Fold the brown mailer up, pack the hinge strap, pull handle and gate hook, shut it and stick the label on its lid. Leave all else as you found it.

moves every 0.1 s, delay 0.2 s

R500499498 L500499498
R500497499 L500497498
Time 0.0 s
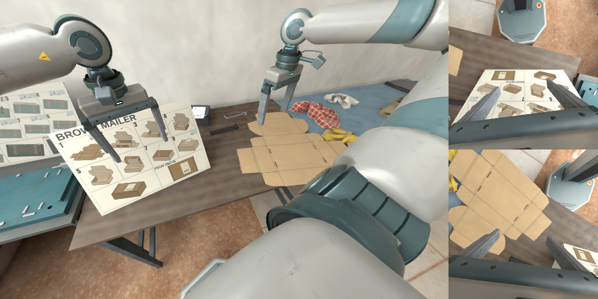C546 R544579371500600500422500438128e619506330 L437579328500600500422500438128e376523269 E461546

R500492499e499494502 L500492498e501494501
R500485499e499486502 L500485499e501487501
R500477498e499478502 L500477499e501479501
R500469498e499472501 L500470499e501473501
R500464498e498469500 L500465498e502469501
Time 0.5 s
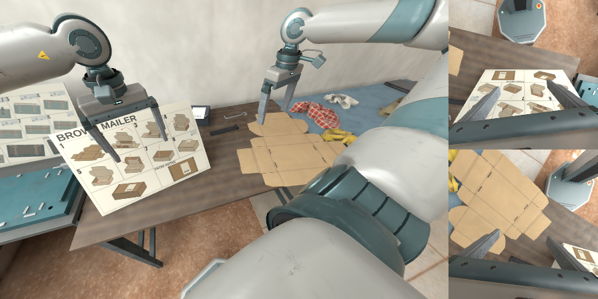C546 R544579371500600500422500438128e619506330 L437578328500600500422500438128e376522269 E461546

R500465499e498469500 L500466498e502470501
R500469498e498472501 L500470498e501473501
R500472498e499473502 L500472499e501474501
R500472498e499473502 L500472499e501474501
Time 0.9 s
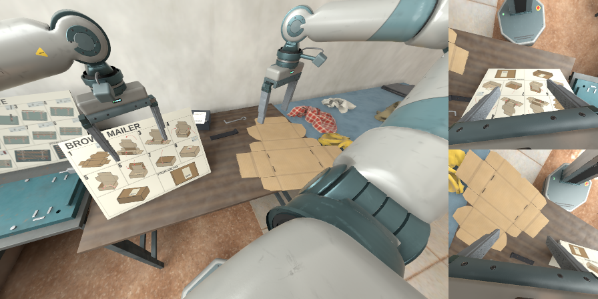C546 R544577371500600500422500438128e618505329 L437577328500600500422500438128e377522269 E461546

R500471499e499472502 L500471499e501473501
R500471498e499472502 L500471498e501473501
R500471498e499472502 L500471498e500473501
R500471498e499471502 L499471498e500473501
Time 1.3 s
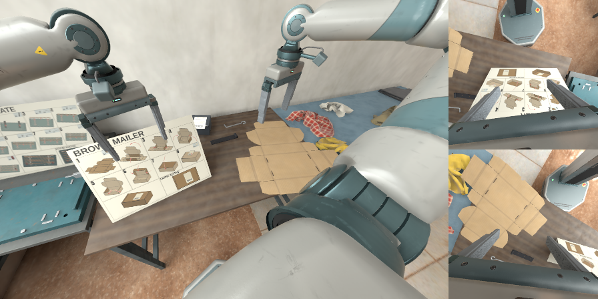C546 R544577371500600500422500438128e618505329 L437577328500600500422500438128e377522269 E461546

R500470498e499471502 L499471498e500472501
R500469499e499470502 L499470498e501472501
R500471498e499471502 L500471498e501472501
R500475498e499474503 L500475499e500475502
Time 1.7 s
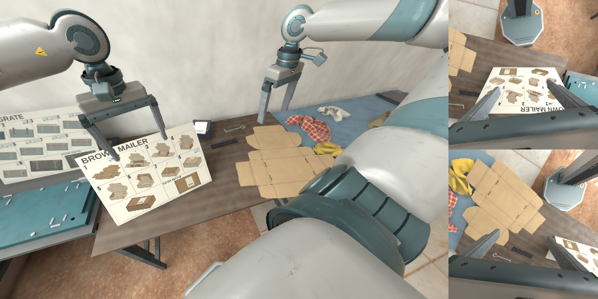C546 R544577371500600500422500438128e619505329 L437577328500600500422500438128e377522269 E461546

R500482498e499480503 L500482499e500481502
R500489499
hold
hold
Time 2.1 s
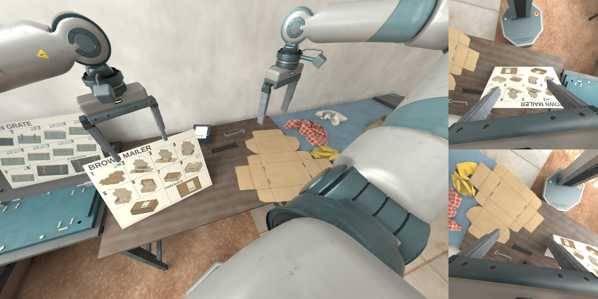C546 R544578371500600500422500438128e619506329 L437578328500600500422500438128e376523269 E461546

hold
hold
B500499499
B500495492
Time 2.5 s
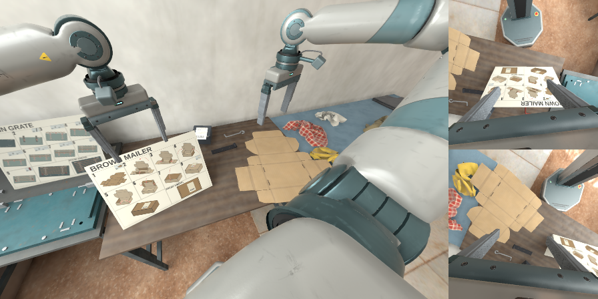C546 R544579371500600500422500438128e619506329 L437579328500600500422500438128e376523269 E461546

B499488481
B498480468
B497472456
L505498500 B496466446
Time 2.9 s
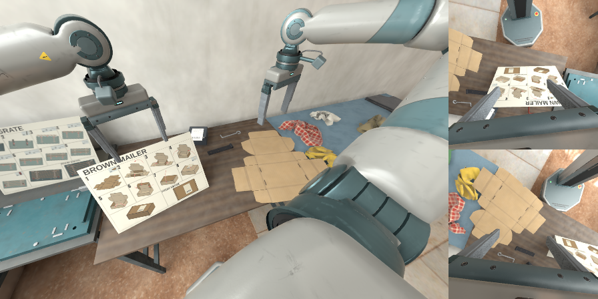C546 R545578372500600500422500438128e618506331 L437579329501600500422500438128e377523268 E461546

B495461437
B494457430
R500498497 B494453425
B493452423
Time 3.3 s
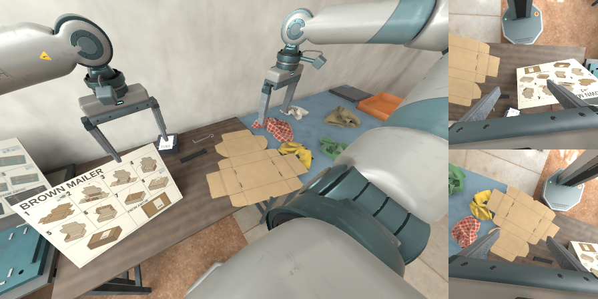C546 R545579371500600500422500438128e614506331 L437579328500600500422500438128e374523264 E461546

B493452422
B493452422
B494454425
B494457431
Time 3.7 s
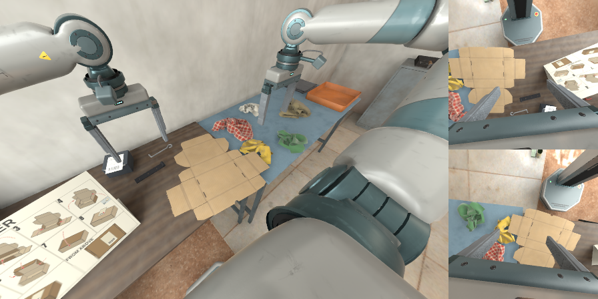C546 R545579371500600499422499438128e614506330 L437579328500600499422500438128e373522263 E461546

B495462439
B496467447
B497474457
B498481469
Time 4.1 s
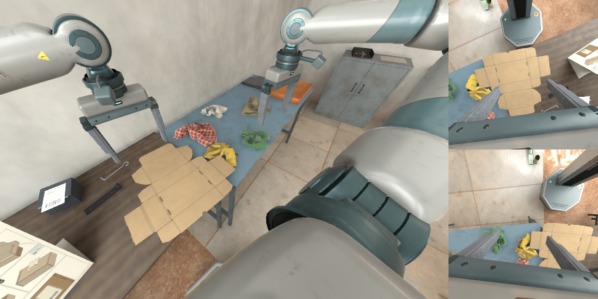C546 R544579371499600499422499438128e614506330 L436579328500600499422499438128e373523265 E461546

B499489482
hold
hold
hold
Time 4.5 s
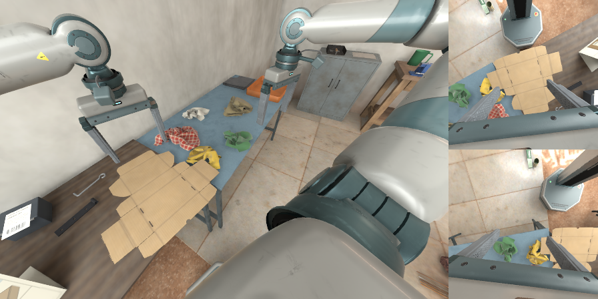C546 R544579371499600499422499438128e617506329 L436579328500600499422499438128e375523268 E461546

hold
hold
hold
hold
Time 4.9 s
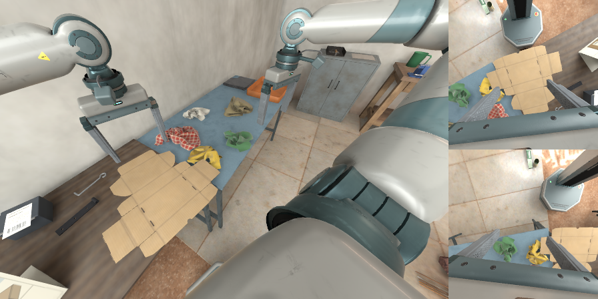C546 R545579371500600500422500438128e619506330 L437579328500600500422500438128e377523269 E461546

hold
hold
hold
hold
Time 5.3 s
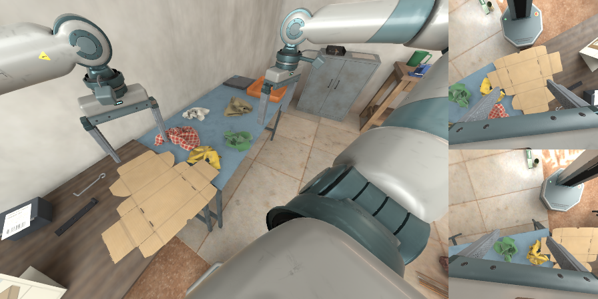C546 R544579371500600500422500438128e618506329 L437579328500600500422500438128e376523269 E461546

hold
E504501
E524508
E554518
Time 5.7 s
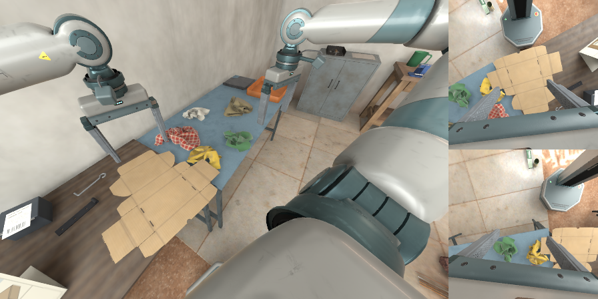C546 R544579371500600500422500438128e619506329 L437579328500600500422500438128e376523269 E461546

L499499498 E586529
E604535
E603534
E581527
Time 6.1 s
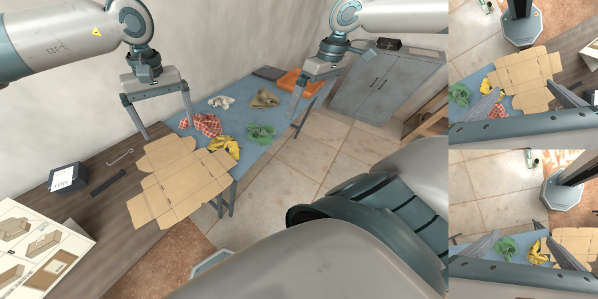C550 R576577358500600500409500458128e639504300 L461577341500600500410500457128e389521297 E475550

hold
hold
hold
hold
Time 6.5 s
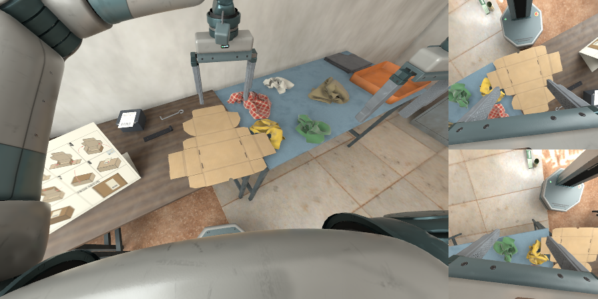C557 R613575328500600500401500489128e654502253 L499575349500600500401500489128e417519331 E494556

hold
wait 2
R498520496500493500490 L498512503498491497500
R498542493500486500478 L498526507496482495496
R497565491500479500500 L497538511495474492500
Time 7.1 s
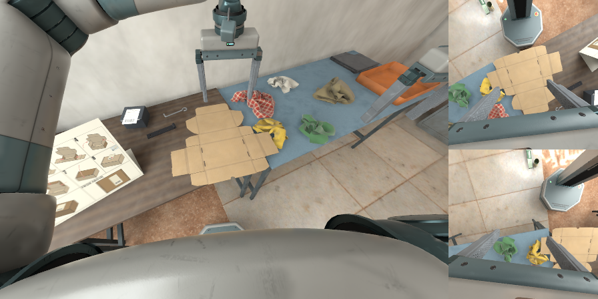C557 R615575326500600500400500490128e654502251 L501575349500600500400500490128e418519332 E494557

R497575490500475500488 L497543512494471492495
R497580489500473500500 L497544513494469491500
R496581488501473500488 L497545512494469491500
R497582487501473500500 L497544512494469491500
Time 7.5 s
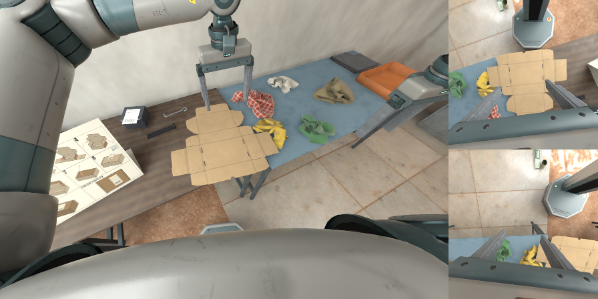C557 R614592325500600499404499472094e658513252 L500584352507600496405505468121e414527333 E494557

R496582488501472500488 L497544512494469491495
R495582488500472500500 L496545513494469491500
R492581488500472499488 L497545513494469491500
R480575488500473499500 L497545513494469491500
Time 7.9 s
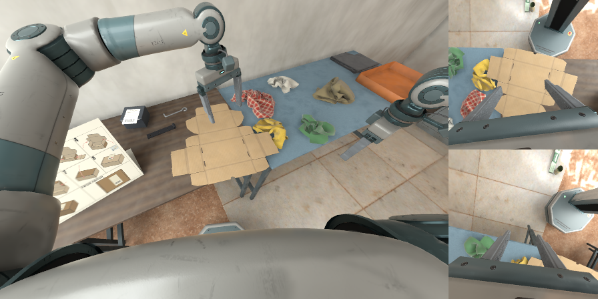C557 R614618321499600500416499445070e661525255 L500599356518598493423510438116e407538333 E494557

R464566488501473500488 L497544512495469491496e480534492
R444548488501473500500 L497544512495469491500
R430529490501473500489 L497544512495469491500
R420514492501473500500 L497545512494469490500
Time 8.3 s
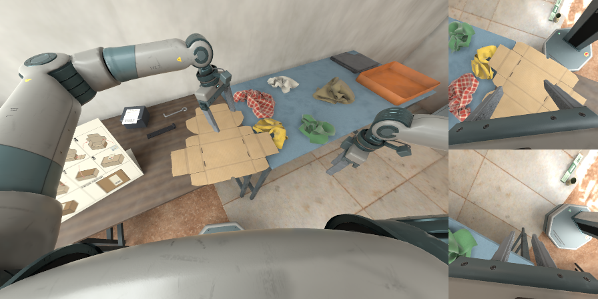C557 R609643318500600499437499423046e662546259 L499613361530595495449511415112e400550330 E494557

R417505494501473499488 L497545513494469490495
R415501495501473499500 L497545513494469490500
R414499495500472500488e441577559 L498545512494470491500
R414498494500472500500e441551570 L499547511495472492500
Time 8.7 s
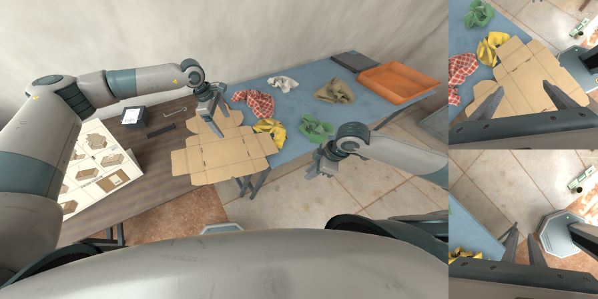C557 R586650315499600500462500407023e655580266 L499627365540592501482508402107e395561327 E494557

R415498494500472500489e441527579 L500549509496477493495
R415499493500473500500e439510585 L501549508497482495500
R416499494500473500500e434497588 L502547507498488497500
R416500493500476500500e429488587 L503543505499493498500
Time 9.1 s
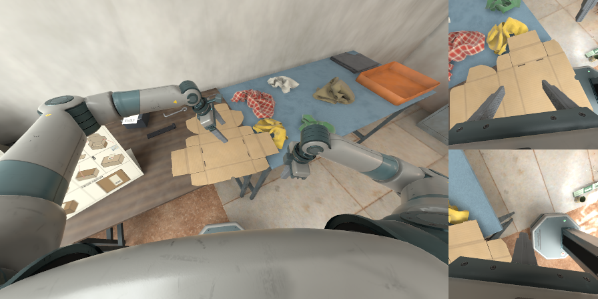C557 R559651314500600500492500400000e637601286 L499643369547588508514502401102e392573323 E494557

R417502492500480500500e423479584 L503539503
R419509491500487500500e420480573 L502532501
R423517491e421494553 L502524500501499500497
R434525491 L501515500
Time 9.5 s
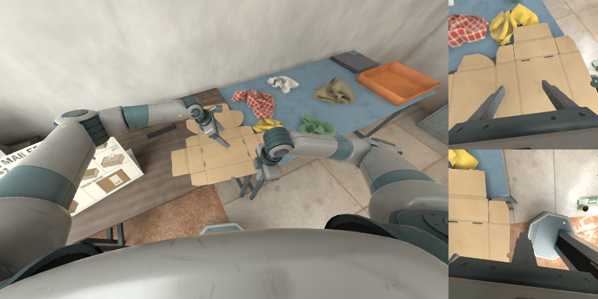C557 R533651312500600500519500402000e615600313 L500657371548587511524499403102e395582321 E494557

R449528492 L501506499501500500500
R468521494 L501501499
hold
R494504498
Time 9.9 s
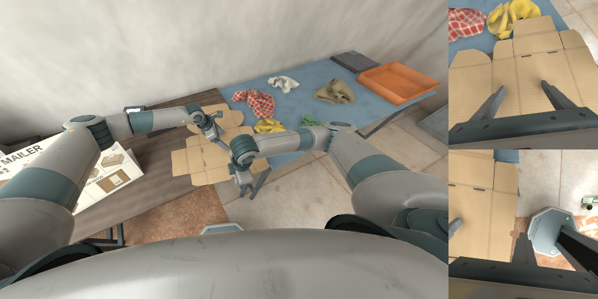C557 R511657309501600500525500403000e593600327 L501664371548587512525500403099e397586320 E494557

hold
hold
hold
hold
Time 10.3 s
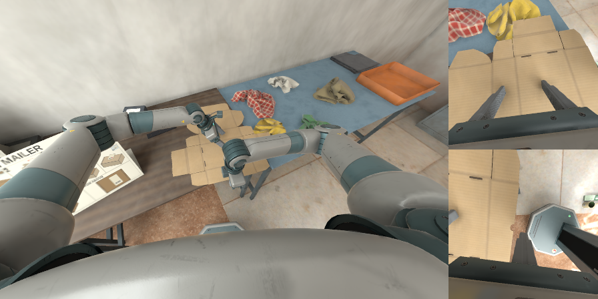C557 R507661309500600500524500403000e589602327 L500664371548587512524500403099e397586320 E494557

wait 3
L500502499
L500504499
R500499499 L500505499
hold
hold
L495505498
L490505497
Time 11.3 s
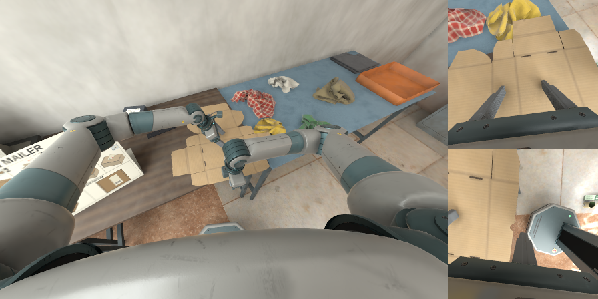C557 R507661309500600500524500403000e589603327 L500664372549586512524500403099e397586321 E494557

L481505494
R500499499 L472505492
L470505491
L473505492
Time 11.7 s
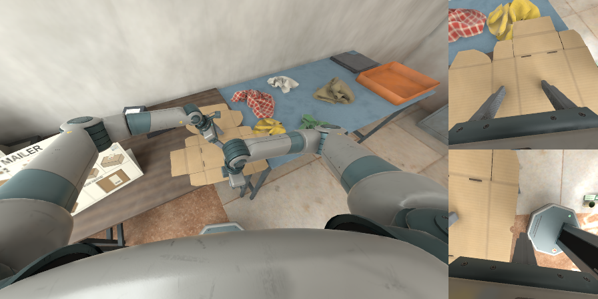C557 R507661309500600500524500403000e588603327 L498664371549586512524500403099e394586319 E494557

L481505494
L488505496
hold
hold
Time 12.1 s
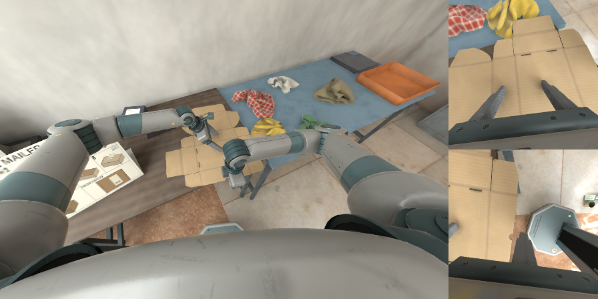C557 R507661309500600500524500403000e589603327 L492664369550586513524500403099e389586316 E494557

hold
hold
R503510507 L497506499
R505519514 L497507499
R505519516 L497509499
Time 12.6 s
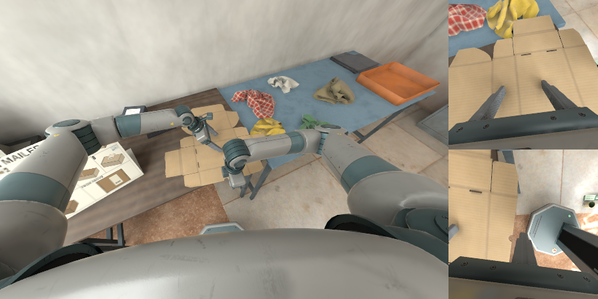C557 R507661309500600500524500403000e589603327 L491664369550586512524500403099e388586316 E494557

R503512513
R500505510 L497510499
R499500507
R499494506
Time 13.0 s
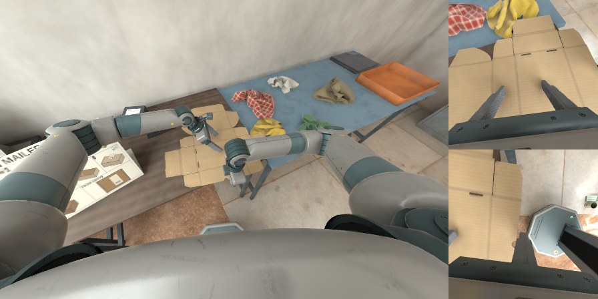C557 R508666313500600500524500403000e591603326 L491664369550586512524500403099e388586316 E494557

R499487504
R499479505
R498473508
R497470512
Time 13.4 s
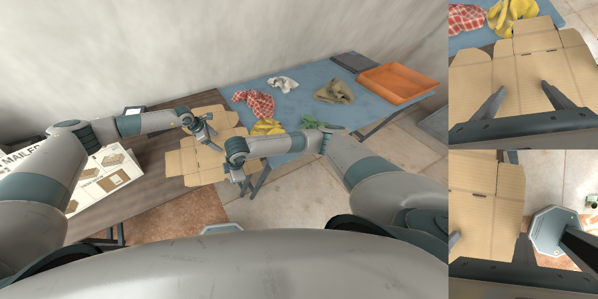C557 R508665315500600500524500403000e592602327 L491664370550586513524500403099e388586316 E494557

R495468517
R494469523
R493472527
R492479530503500501500
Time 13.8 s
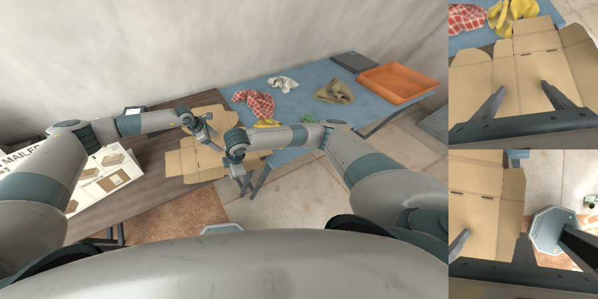C557 R507657318500600499524499403000e591598330 L490664370550586513525500403099e388586316 E494557

R491484533506500502500
R490492536512500503500
R490500538516500504500
R491509537517500504500
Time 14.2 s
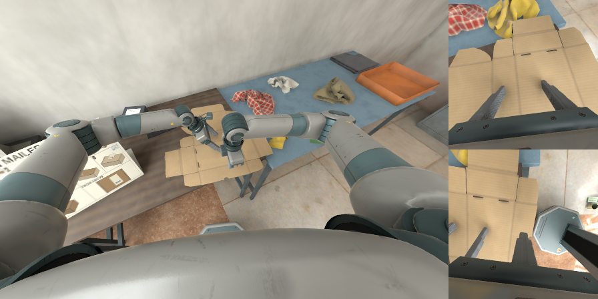C557 R505649327499600502524502403000e589592334 L491664370550586513525500403099e388586316 E494557

R492517535516500504500
R493523530512500503500
R494527526509500502500
R495529520506500502500
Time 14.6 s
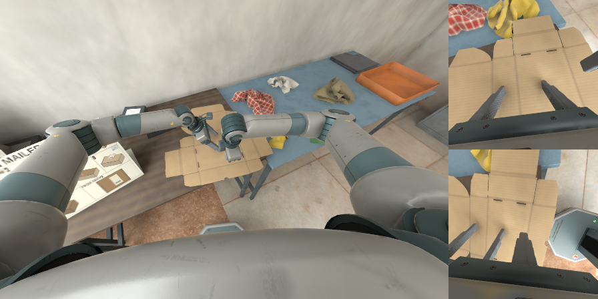C557 R502651339495598519524519405000e589592334 L491664370550586513525500403099e388586316 E494557

R496528514
R498521508
R499512504
hold
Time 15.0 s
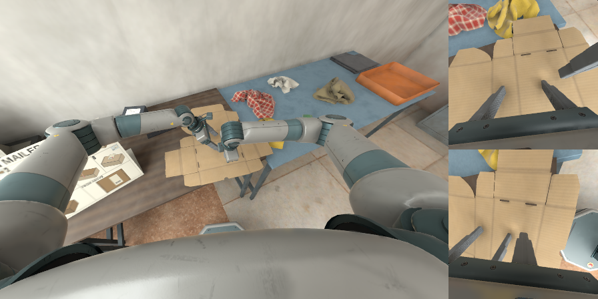C557 R500660346493596526523527407000e589596331 L491664370550586513525500403099e388586316 E494557

R500502500
hold
hold
hold
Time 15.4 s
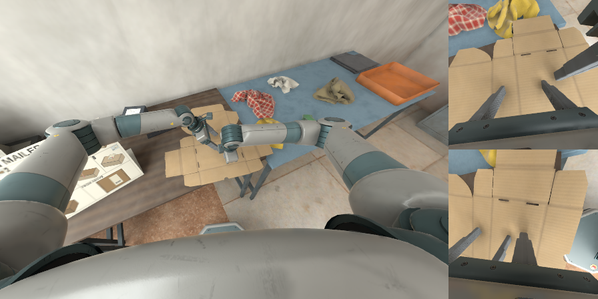C557 R500663347493596527523528407000e589597331 L491664370550586513525500403099e388586316 E494557

R502488492497500499500
R505478482494500498500
R508477466492500498500
R512484451490500497500 L498511498
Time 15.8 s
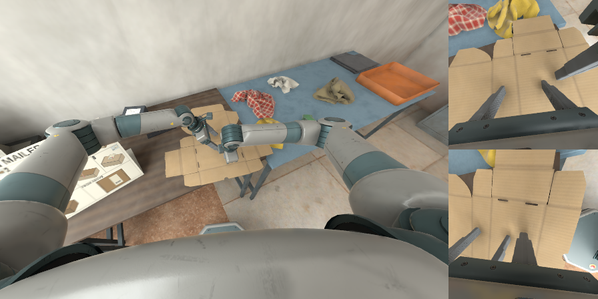C557 R500662346493596526523526406000e590597331 L491664370550586513525500403099e388586316 E494557

R515493441489500497500
R516498437488500497500e503507494
R516501437488500497500
R515504441488500497500
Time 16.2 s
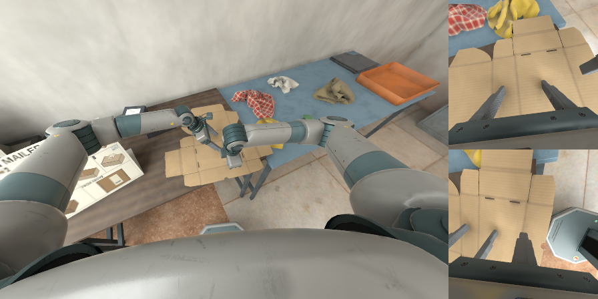C557 R504657331496599516524516404000e590596331 L491664370550586513525500403099e388586316 E494557

R512511453490500497500
R508519467491500497500
R503522486
R499522501
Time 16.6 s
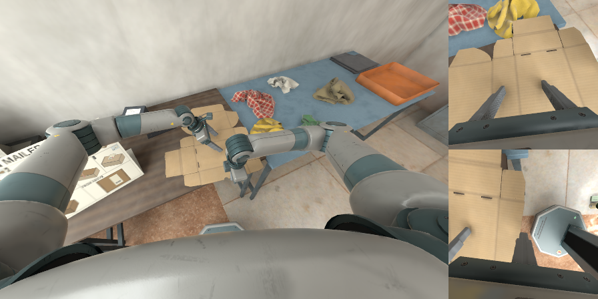C557 R508659314499600504524504403000e592600328 L491664370550586513525500403099e388586316 E494557

R498516510
R497507513
R497494512
R497483511
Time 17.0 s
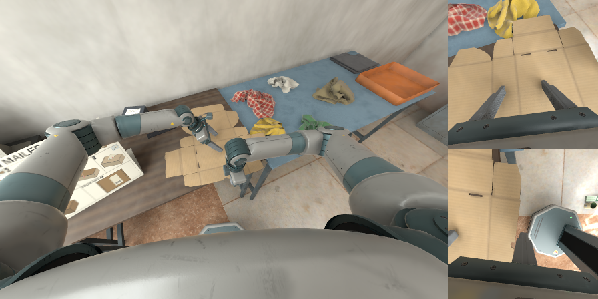C557 R508665314500600500524500403000e592603326 L491664370550586513525500403099e388586316 E494557

R497474513
R496470516
R495469522
R493471528
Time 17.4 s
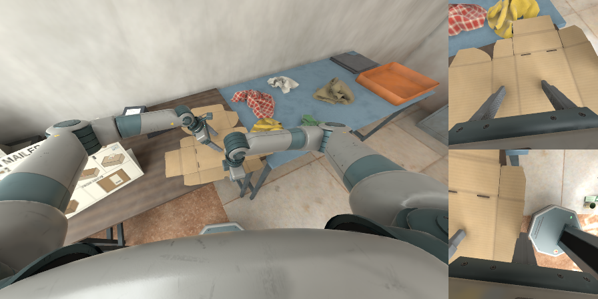C557 R508660317500600499524499403000e591600328 L490664370550586513525500403099e388586317 E494557

R491478536504500501500
R489486544508500502500
R488495548514500504500
R489504544517500505500
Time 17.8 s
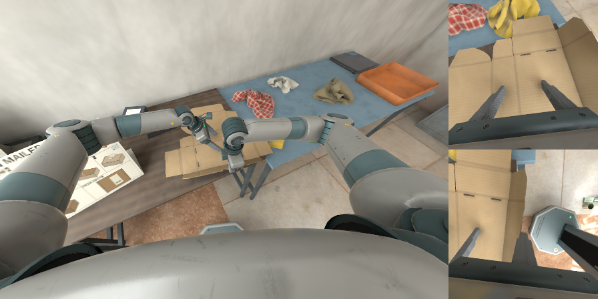C557 R506652324501600499525499403000e589594333 L490664371549586513525500403099e388586317 E494557

R491506536518500505500
R492510532516500504500
R492516530513500503500
R493521528510500502500
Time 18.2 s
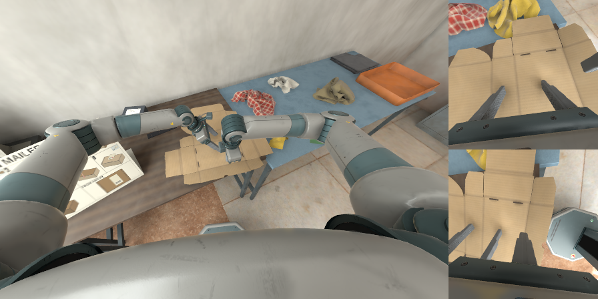C557 R502652337496599516524517404000e589592333 L490664370549586513525500403099e388586316 E494557

R494525522506500502500
R496525515
R498520509
R499512504
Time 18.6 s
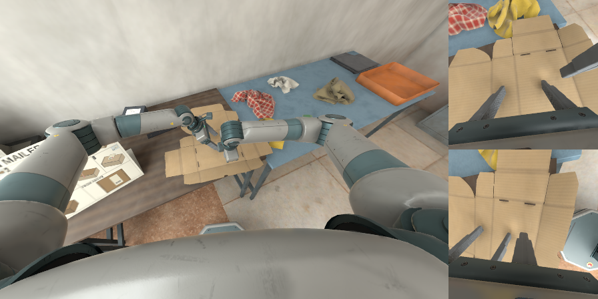C557 R500659346494596526524527407000e589595332 L490664370549586513525500403099e388586316 E494557

R500506502
hold
hold
hold
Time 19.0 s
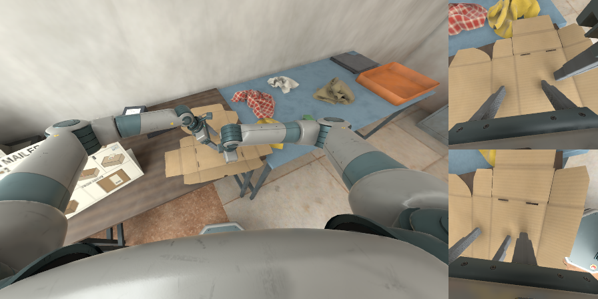C557 R500663348493596527524527407000e589597331 L490664370549586513525500403099e388586316 E494557

hold
R501482495498500499500
R503467488495500498500
R507463471492500498500
R513472452489500497500e503490504
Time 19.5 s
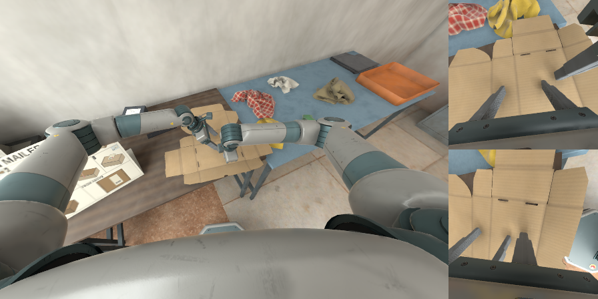C557 R500661347494596526524527407000e589597331 L490664370549586513525500403099e388586316 E494557

R517484438488500497500e505499499
R519493431488500497500e505506495
R519504431488500497500
R517514436489500497500
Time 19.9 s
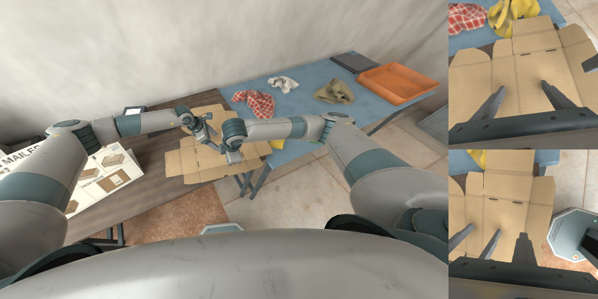C557 R504653333496599515524516404000e590593332 L490664370550586513525500403099e388586316 E494557

R513524452490500497500
R508531471491499497500
R503526491
R499517505
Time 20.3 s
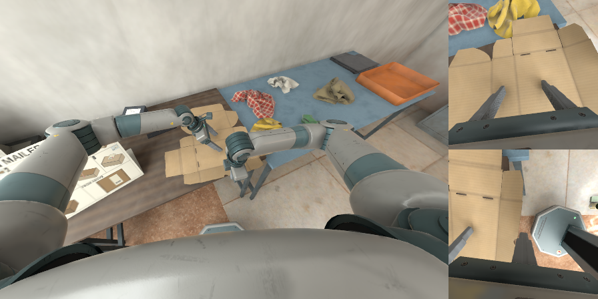C557 R508657314499600504525504403000e591598329 L490664370549586513525500403099e388586316 E494557

R497508512
R496502513
R496493514
R496484515
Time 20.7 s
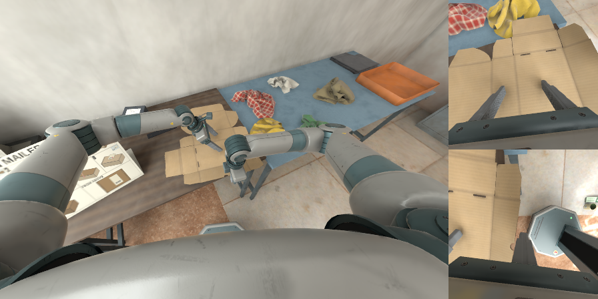C557 R508663315500600500525500403000e592601327 L490664370549586513525500403099e388586316 E494557

R495477518
R494474524
R491475536504501501500
R488477547507500502500
